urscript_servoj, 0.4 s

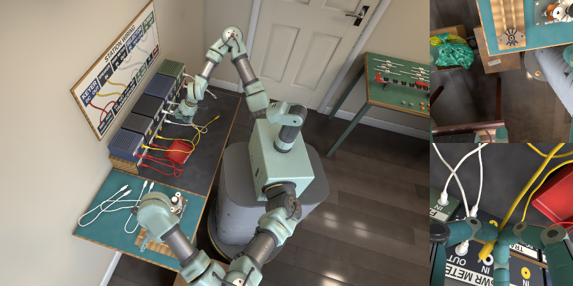R joints -29 128 20 133 103 -66 18, 413 -347 150, 29 -12 -95, 39 92 1, 2, tips 0 -13 133, 2 2 133, -9 5 132. L joints 121 48 -93 97 -118 136 -89, 458 281 310, 0 0 -100, 0 -100 0, 142, tips 0 82 147, 71 -41 147, -71 -41 147. Torso joints 260. Base. Camera 352 508 1190, -8 -55 -83, -100 6 5
servoj([-0.4977, 2.2294, 0.3497, 2.3256, 1.7919, -1.1460, 0.3086]) # right
rq_move(252) # right
set_thumb([0.000, -0.013, 0.133]) # right
set_index([0.002, 0.002, 0.133]) # right
set_middle([-0.009, 0.005, 0.132]) # right
servoj([2.1058, 0.8445, -1.6257, 1.6925, -2.0585, 2.3724, -1.5620]) # left
rq_move(0) # left
set_thumb([0.000, 0.082, 0.147]) # left
set_index([0.071, -0.041, 0.147]) # left
set_middle([-0.071, -0.041, 0.147]) # left
set_torso([0.260])
set_base([0.000, 0.000, 0.0000])

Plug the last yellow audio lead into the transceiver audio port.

servoj([-0.9101, 2.3264, 0.4766, 2.0901, 1.7015, -0.9808, 0.2500]) # right
rq_move(255) # right
set_thumb([0.000, -0.006, 0.129]) # right
set_index([-0.006, -0.004, 0.126]) # right
set_middle([-0.003, 0.002, 0.128]) # right
servoj([2.1056, 0.8468, -1.6239, 1.6964, -2.0573, 2.3726, -1.5596]) # left
set_base([0.000, 0.000, -0.0001])
